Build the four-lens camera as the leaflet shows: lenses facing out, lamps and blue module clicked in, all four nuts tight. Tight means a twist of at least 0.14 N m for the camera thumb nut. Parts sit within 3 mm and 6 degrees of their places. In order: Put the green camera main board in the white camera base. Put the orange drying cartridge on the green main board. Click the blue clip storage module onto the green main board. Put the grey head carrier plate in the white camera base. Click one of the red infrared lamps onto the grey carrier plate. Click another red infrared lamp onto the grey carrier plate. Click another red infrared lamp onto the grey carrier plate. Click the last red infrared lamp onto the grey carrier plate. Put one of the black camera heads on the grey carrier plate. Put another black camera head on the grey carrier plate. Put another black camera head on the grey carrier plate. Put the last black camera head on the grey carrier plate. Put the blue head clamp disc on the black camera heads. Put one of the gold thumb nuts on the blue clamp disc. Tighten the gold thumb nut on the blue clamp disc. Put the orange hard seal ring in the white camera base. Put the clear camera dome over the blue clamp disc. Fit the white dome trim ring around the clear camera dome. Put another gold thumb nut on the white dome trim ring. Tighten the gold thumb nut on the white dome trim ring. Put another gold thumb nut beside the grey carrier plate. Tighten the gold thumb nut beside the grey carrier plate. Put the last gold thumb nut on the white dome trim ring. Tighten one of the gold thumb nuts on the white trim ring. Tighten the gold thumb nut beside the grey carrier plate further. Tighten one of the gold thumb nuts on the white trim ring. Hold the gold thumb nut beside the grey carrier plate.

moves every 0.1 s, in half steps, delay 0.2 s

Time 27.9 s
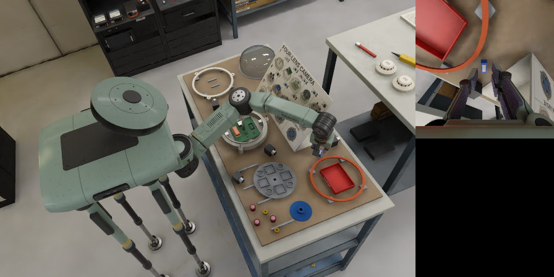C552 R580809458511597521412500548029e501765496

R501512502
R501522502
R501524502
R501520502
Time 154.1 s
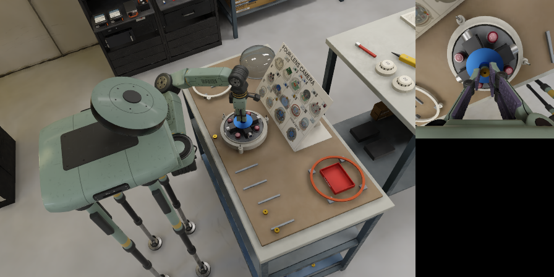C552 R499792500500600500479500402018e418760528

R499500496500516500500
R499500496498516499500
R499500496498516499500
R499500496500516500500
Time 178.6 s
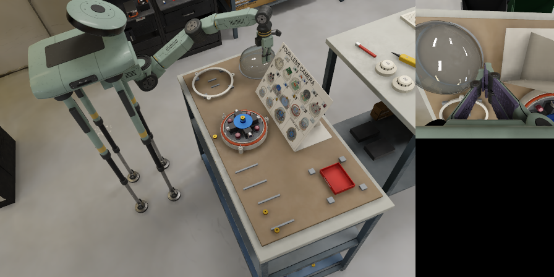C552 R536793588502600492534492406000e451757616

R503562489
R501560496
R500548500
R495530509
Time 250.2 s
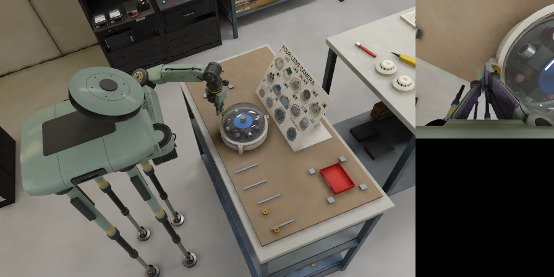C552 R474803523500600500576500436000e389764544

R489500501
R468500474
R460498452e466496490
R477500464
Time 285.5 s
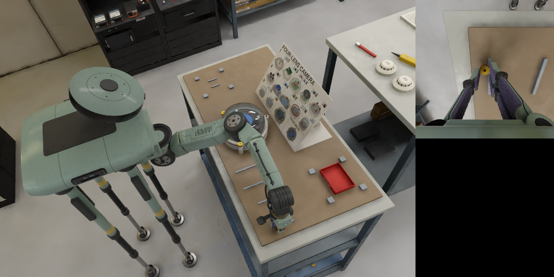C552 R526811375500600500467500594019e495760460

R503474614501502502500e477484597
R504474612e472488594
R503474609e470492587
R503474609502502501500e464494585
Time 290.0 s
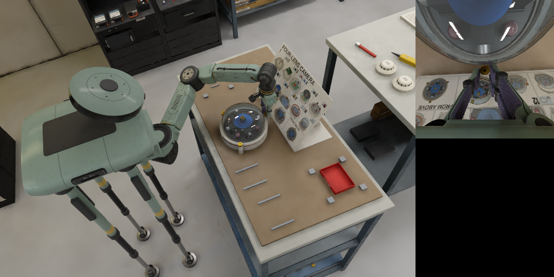C552 R529802510501600502471499596019e446764538

R501502498500532500500e499502502
R501502498500544500500
R501502498500548500500
R501502498500550500500
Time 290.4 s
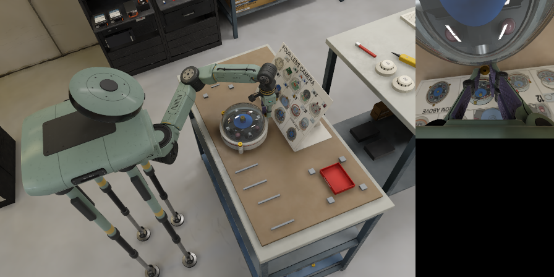C552 R529802510501600502486499599019e447765538

R501502498500548500500e494494500
R501502498500540500500e489478497
R501502498501532498500
R500502500500518500500
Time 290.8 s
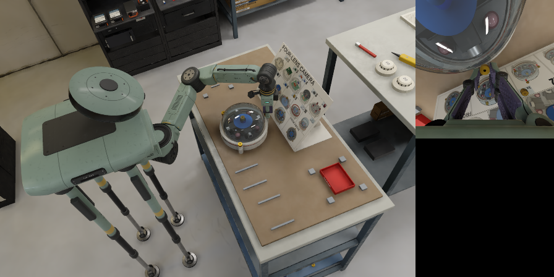C552 R529802509502600501517499599019e447766539

R500502500
hold
hold
R500502500500500500510
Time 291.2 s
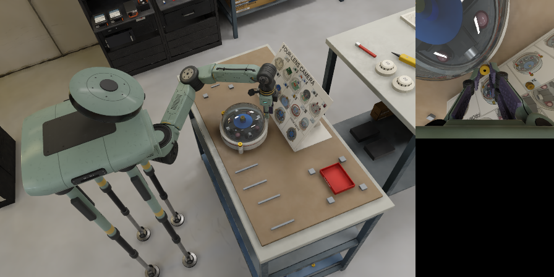C552 R529802509502600501531499595019e446764538

R500502500500500500507
hold
hold
R502492501500496500500
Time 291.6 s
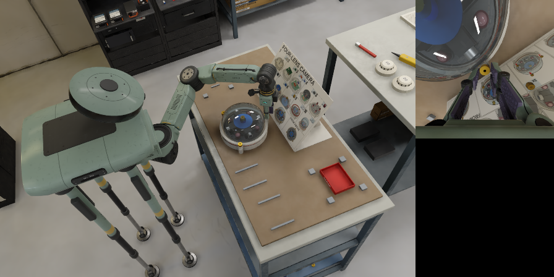C552 R529802509502600501532499595026e446764538

R505480504500490500500
R508476509500472500496e500478492
R508486515500444500500e498476491
R507496519498420501495e498478493
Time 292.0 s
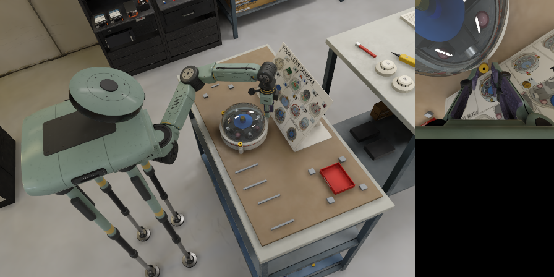C552 R530799510502600501523499597023e446762537

R506502523498408501500e497484495
R506500523499404502496e498482493
R506502523499408502500e498484493
R506502516498410499496e495484494
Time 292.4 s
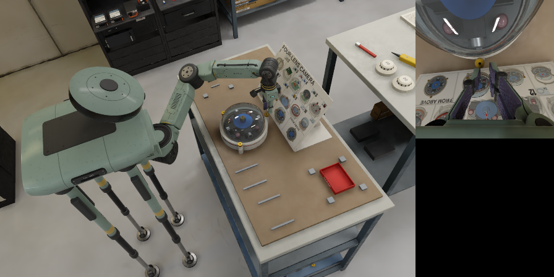C552 R531799514501600500468500595017e446759536

R503506511498406499500e493484496
R500508506500404500496e495482494
R501508502500402500500e499500502
R500510500500406500492e501508504
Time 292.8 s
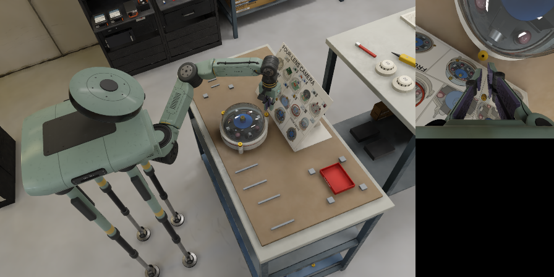C552 R532800517500600500411500545008e445754535

R500510500500408500500
R498510499500422500500
R496510499500442500500e496508505
R496510499500464500500e502520509
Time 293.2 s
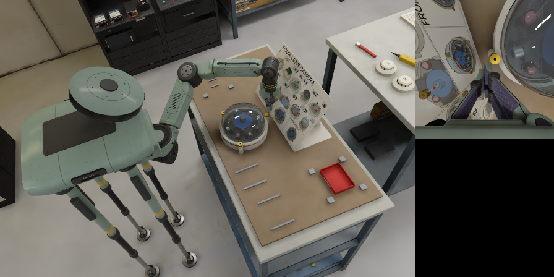C552 R532802517500600500401500488000e445755535

Re502516507
hold
R500500500500500500500
hold
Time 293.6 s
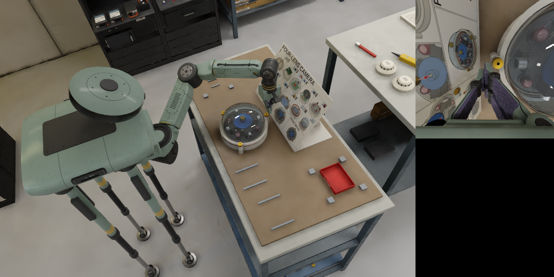C552 R532803517500600500406500466000e445757536

R497502497
R490500493
R493500481
R502500467
R508500452
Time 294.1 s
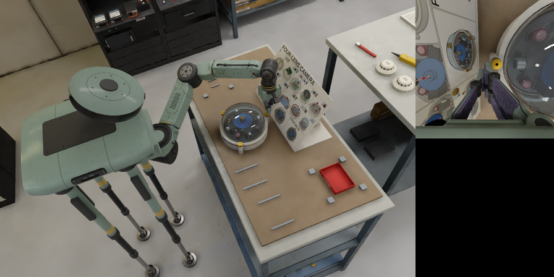C552 R531803516501600500406501466000e444757537

R509498448
R508498465
R507498490
R497498522e496498501
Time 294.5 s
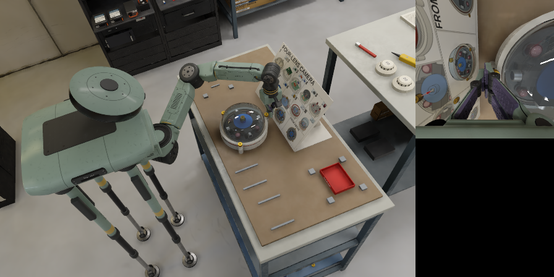C552 R533803510501600500406501466000e447757535

R484500554e473500513
R478500554
R481500521
R495500488
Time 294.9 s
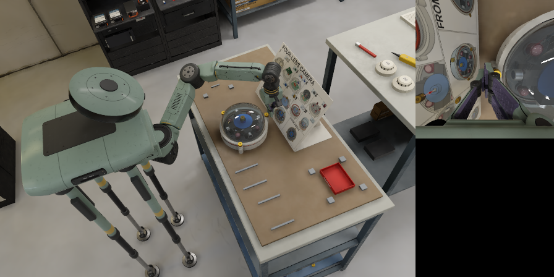C552 R532803515500600500406500466000e445757536

R504502466
R509502450
R512502447
R509500463
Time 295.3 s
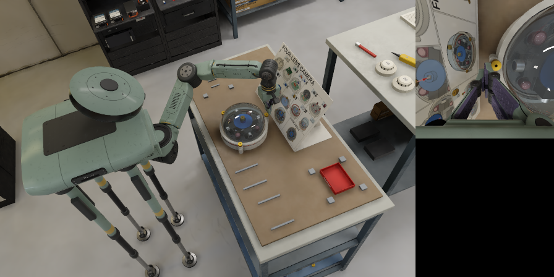C552 R532803514501600500406501466000e445757536

R506500487
R497500522e496498501
R484500552e476498511
R479500550
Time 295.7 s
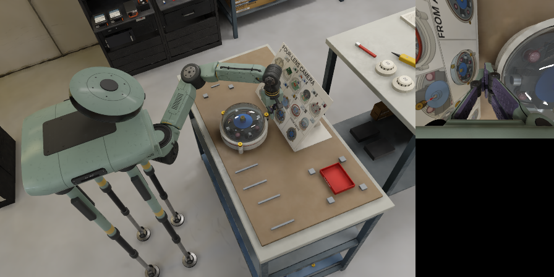C552 R534803508500600500406500467000e449757534

R481500521
R493500488
R502502467
R508502454
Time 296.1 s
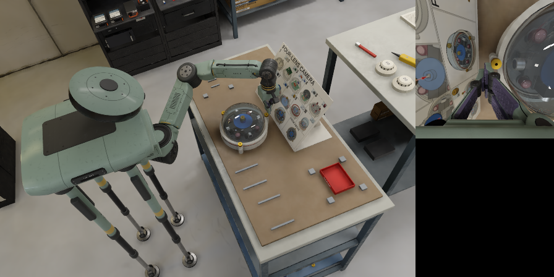C552 R531803516501600500406501466000e444757537

R510502447
R510500461
R508500488
R497500522e496498501
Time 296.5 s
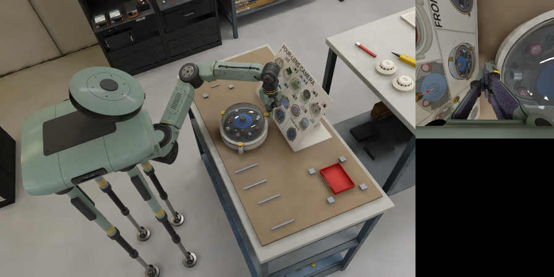C552 R534803509501600500406501466000e448757534

R484500552e476500511
R479500550e470502516
R483500520
R495500488
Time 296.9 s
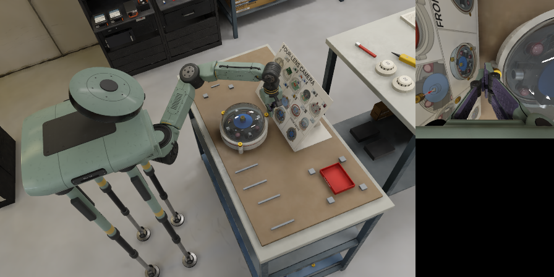C552 R533803513500600500406500467000e446757535

R503502468
R511502451
R512502447
R509500463
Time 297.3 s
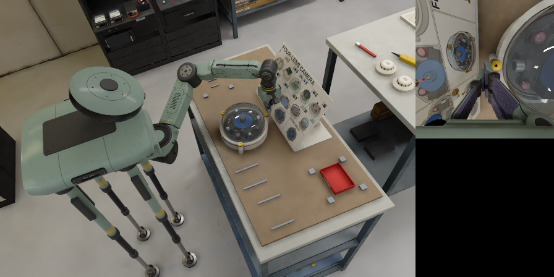C552 R532803514501600500406501466000e446757536

R506500487
R498500520
R484500552e476500511
R478500552
